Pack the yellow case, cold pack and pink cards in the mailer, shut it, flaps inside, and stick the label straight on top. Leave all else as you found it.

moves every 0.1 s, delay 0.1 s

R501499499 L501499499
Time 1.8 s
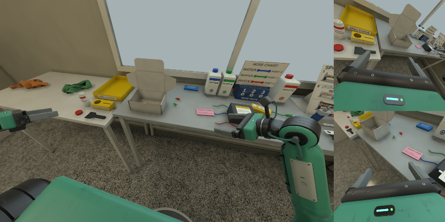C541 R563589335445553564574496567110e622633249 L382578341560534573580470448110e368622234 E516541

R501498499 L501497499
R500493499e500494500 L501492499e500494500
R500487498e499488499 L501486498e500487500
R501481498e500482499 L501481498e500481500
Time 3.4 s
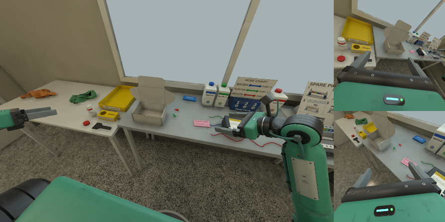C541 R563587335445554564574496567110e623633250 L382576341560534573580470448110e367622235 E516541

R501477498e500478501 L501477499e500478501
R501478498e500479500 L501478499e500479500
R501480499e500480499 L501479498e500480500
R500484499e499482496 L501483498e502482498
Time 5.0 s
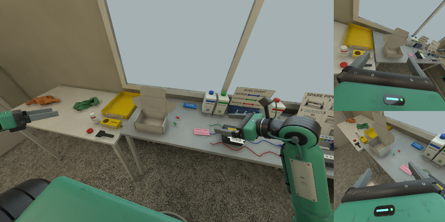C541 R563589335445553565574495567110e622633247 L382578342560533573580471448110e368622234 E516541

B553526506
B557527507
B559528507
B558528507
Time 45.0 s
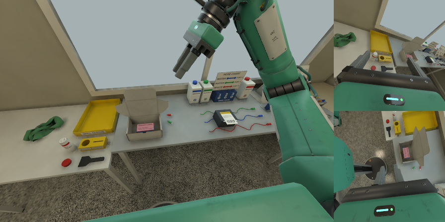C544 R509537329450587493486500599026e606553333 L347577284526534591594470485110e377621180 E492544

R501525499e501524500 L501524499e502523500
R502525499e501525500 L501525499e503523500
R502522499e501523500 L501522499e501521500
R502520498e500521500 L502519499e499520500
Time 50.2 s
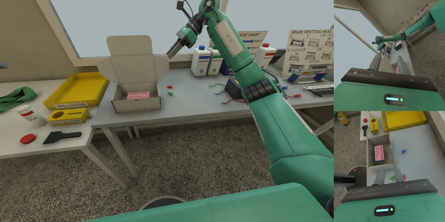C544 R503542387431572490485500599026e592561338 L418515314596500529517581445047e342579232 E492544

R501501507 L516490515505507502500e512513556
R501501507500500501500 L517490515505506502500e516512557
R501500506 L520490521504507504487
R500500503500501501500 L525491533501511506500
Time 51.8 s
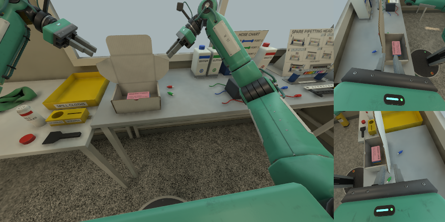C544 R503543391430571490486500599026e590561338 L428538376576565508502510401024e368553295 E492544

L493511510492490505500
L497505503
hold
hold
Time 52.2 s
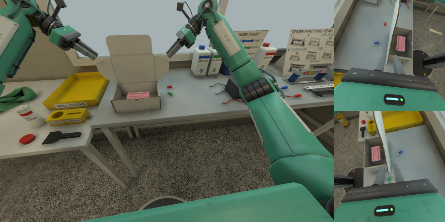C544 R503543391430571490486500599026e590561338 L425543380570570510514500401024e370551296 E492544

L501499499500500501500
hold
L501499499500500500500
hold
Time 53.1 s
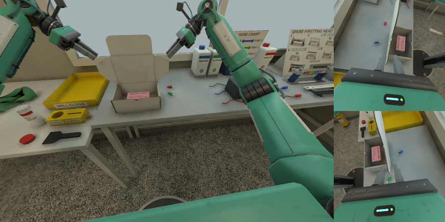C544 R503543391430571490486500599026e590561338 L425543380570571510514500401024e369551296 E492544

hold
hold
R499499497 L502500500
R496500495500500500497 L503502500
R492503493499500500500 L506506501499501500500
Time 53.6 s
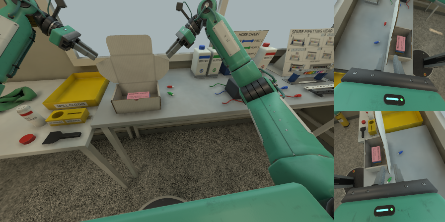C544 R502543391430571490486500599025e590561338 L426543380570571510514500401024e370551296 E492544

R488506492499500501496 L508509502499501499496
R486510493 L512511502
R486512495500500500495 L514512501500500500496
R489510495 L512510501500500500496
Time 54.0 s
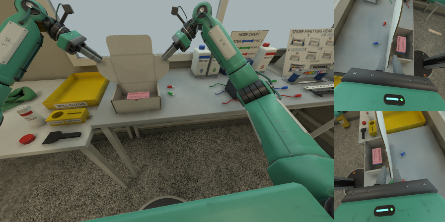C544 R497547388430570490486501599013e589563339 L429547381571570509513499401017e370554297 E492544

R493506497500500500496 L508507500500500500496
R497503498 L505503499500500500496
R499501499500500500497 L503500499500500500496
hold
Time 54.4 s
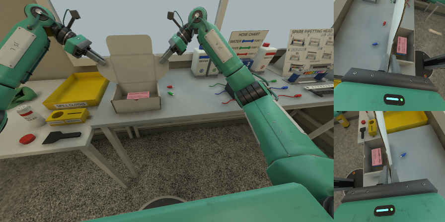C544 R494549387430570490486501599003e588565339 L432550381571570508513499401009e371556298 E492544

R501499499500500500497 L500499499500500500497
L500499499
L500499499500500500497
R500499497500505499506 L501499498500495501500
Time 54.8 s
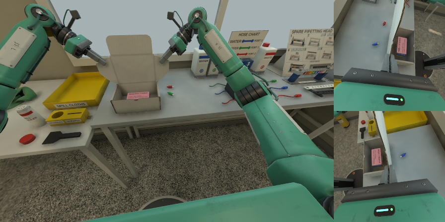C544 R494549388430570490486501599002e587565339 L432550381571570508513499401003e371556298 E492544

R500499495500511498500 L501499496500489503500
R500499492500519496500 L502499493499480504506
R500499491499527495500 L503499492498472506500
R499498490499531494500 L504499491497468507500e484488481
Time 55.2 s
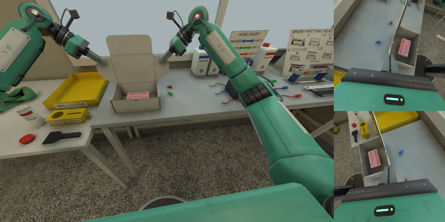C544 R494550386432573504508501600003e591565338 L433550380565573522534499406003e367556293 E492544

R498498490498532494500 L505499492497467506500e489485486
R497498491497532494500 L506500493496467505500e494484491
R496499492496533494500 L507500493496467504500e500484498
R494499492496533495500 L507500494495467504500
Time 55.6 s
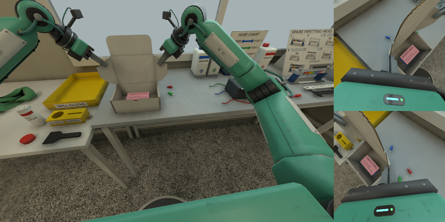C544 R493550383448579532553501585003e596559337 L434551377542579545574499433003e361550287 E492544

R494499492495532496500 L508500494495467503500
R493500493494532496500 L509500495494467503500
R492500494494533496500 L509500496494467502500
R492500494494532497500 L509500497494468501500
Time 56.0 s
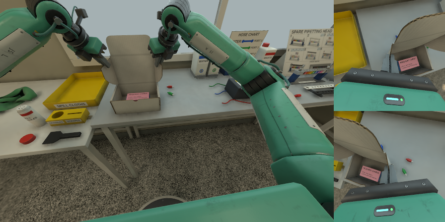C544 R490550380473584547587500550003e588551339 L437551375514584552597500476003e365542290 E492544

R492500493495530499500e475472501 L509501495495470500500
R494503488500523501500e491469497 L509504491500477500500
R498506482505514502500e501483497 L508507484506485500500
R501510478510507503500e510499498 L506512480511492501500
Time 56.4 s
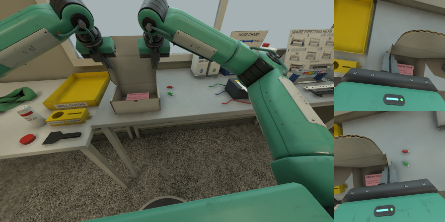C544 R488551377493585553599500513003e579539339 L441552372493585553599500514003e372536295 E492544

R502514476513502504500e513508499 L505516478514498501500
R502517476515500504500 L504519479515500501500
R502520478515499503500 L503522481515500502500
R502522481515499503500 L502525483515500502500
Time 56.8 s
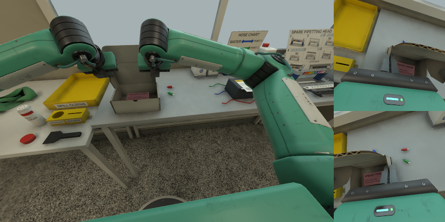C544 R489557368492571570600502509003e583540339 L442557363489571570598497518003e366539291 E492544

R502524483516499503500 L502527486516501503500
R502525486516499503500e506513501 L502528489516501503500
R501526489514499503500e504501500 L502528492515500502500
R501521493511499503506e502494499 L502523494511500502500
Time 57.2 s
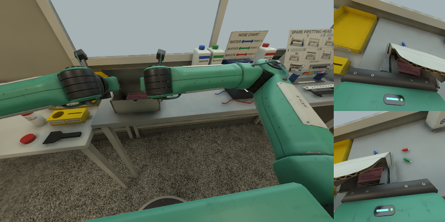C544 R490567362489551585599503511004e586545339 L443568357489551585599495516003e361548287 E492544

R501514495508499502529e500494499 L501516497507500502530
R501507496e499497499 L501509499504500502500
R501502498
hold
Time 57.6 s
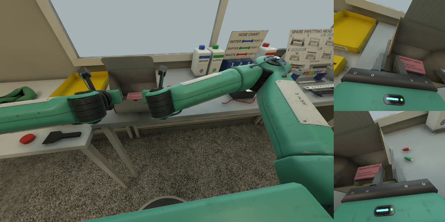C544 R490572360487542590599504512033e586542339 L444573356489542590599495515033e360554285 E492544

hold
L500499499
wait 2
R502496495e500494499 L501497495
R504493491499499501500e504489497 L500494491499500498503
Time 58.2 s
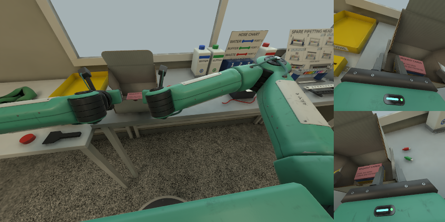C544 R490572360487543590599505512033e586542339 L443573356488542590599496515033e360554286 E492544

R511489486497496502500e519491494 L497493485497501494500
R520488485493492503494e539497488 L492494481495503488507
R529489493488487505500e565505478 L484498479491506481500
R534490505484483507495e580512466 L477502477487507475510
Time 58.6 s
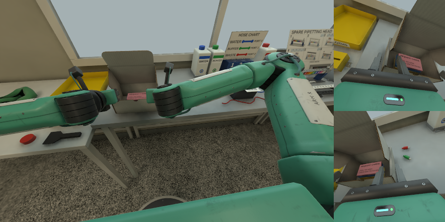C544 R494569355481547586598508517027e594539336 L442572350494547588598487514043e356553279 E492544

R532491522482482508500 L471504473484507472500
R524492537481481508495 L468505470482507470514
R510493548481481508500 L466502469481507469500
R497494552482481508495 L466498470480506469513
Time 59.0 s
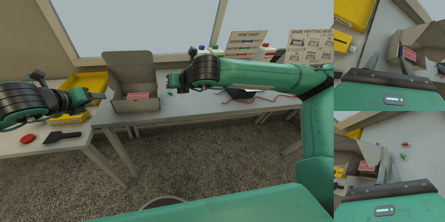C544 R506566364456564563589525538017e623544322 L430573340524562575587452512068e341556247 E492544

R482496548482481508500 L469490478481507469500
R471497542481481508497 L475484488483507469510
R459498534481482507500 L485480503485508469500
R450499526483483507500 L497479515486509469507
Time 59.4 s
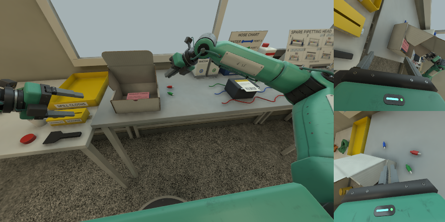C544 R500564384435571527572547550008e616550327 L416569331558560555559423522091e340556222 E492544

R443500515485484506500 L509480524486510470500
R440502507486486505500 L519481528486510472506e502505550
R438503499488489505500 L529482530486511473500e507507558
R438504494490490504492 L535483531486512473505e511511561
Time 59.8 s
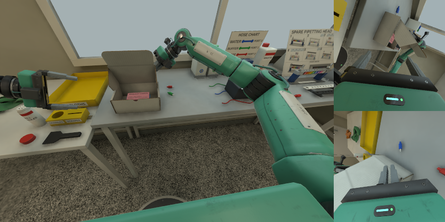C544 R476564391426567493555565552008e588555339 L418562340586538535526410535104e340558235 E492544

R442506492491491503500 L537485530486512475500
R447506491492493503500 L534486528487511478500
R460504491495495502500 L527489521490509484500
R475501493497497502500 L519493513493506490500
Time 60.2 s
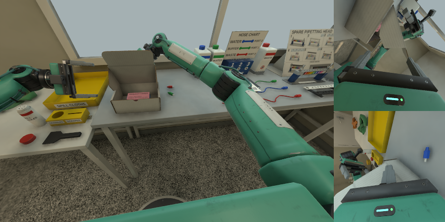C544 R451567389426561473544575549000e560557342 L433556354599509513501414552109e346564260 E492544

R489499496 L510495504497503495500
L504498500
R501499499500500500500
hold
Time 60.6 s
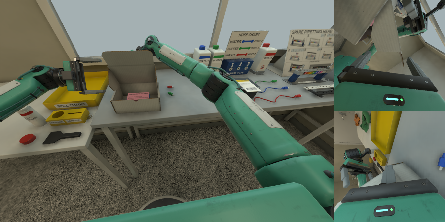C544 R444567387425559469542577548000e552557341 L437554357600500507496418557109e350566267 E492544

hold
hold
hold
R502498499 L502498499
R503498499 L503498499
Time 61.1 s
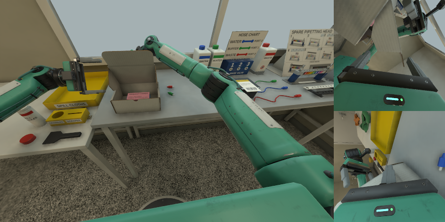C544 R444568387426559469542577548000e552557341 L437554357600500508496418557109e350566267 E492544

hold
hold
hold
R501500496 L504498500
R500500494500499500500 L509498501501499500500
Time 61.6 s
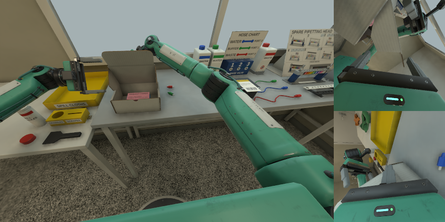C544 R444567387426559469542577548000e552557341 L438554357600500507496418557109e350566267 E492544

R500501492 L517498501
R500501491501498500500 L522498501501499500500
R500501490 L524498501502499501500
R500501490 L523499500504500501492
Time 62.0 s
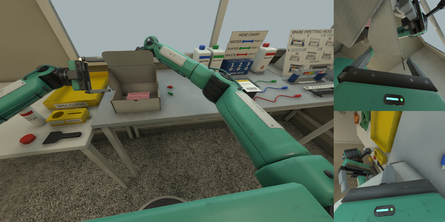C544 R444568384426559468541577549000e553558342 L443553358600500509495417556109e351567270 E492544

R501502489501499500500 L516500498507500501500
R502503490 L508501497510500501500
R501502492501499501500 L503501495515500501500
R501501494502500501500 L502502492518500501500
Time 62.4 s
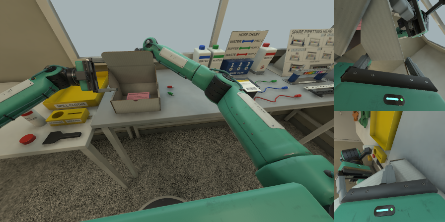C544 R443569381427560468540576550000e556559342 L450554358600500509496412547101e352568272 E492544

L502503491521500502500
R501499497501500500500 L501503490523500502493e498505495
R501499497501500500500 L501505490524500502500e498507494
R500500496502499500500 L501507491524500502490
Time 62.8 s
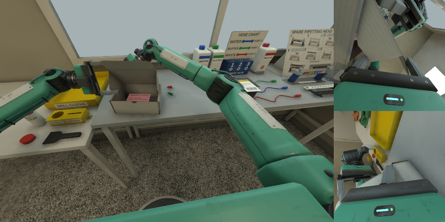C544 R443570380426560469540576552000e558560342 L450556355600500509498402522100e351571270 E492544

R500501495501499500500 L501508494521500503490
L501507497517499503490
L501506498511500502490
L501506499506500501475
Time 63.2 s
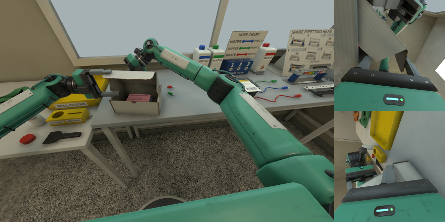C544 R444570379426560470540575553000e559560342 L451559352600499509500400496086e351574267 E492544

R500500498 L501506502500500501500
L501505503495500500486
L501506504489500500500
L500505505486500500495
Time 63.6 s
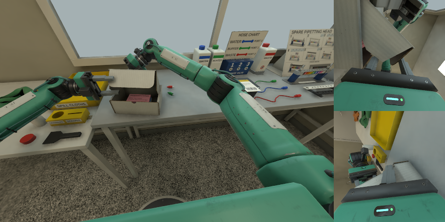C544 R443570380426560470540575553000e558560342 L451562352600499509500400496054e351576267 E492544

L500503505487500500500
L500502504489499500500
hold
L500500501497500500500
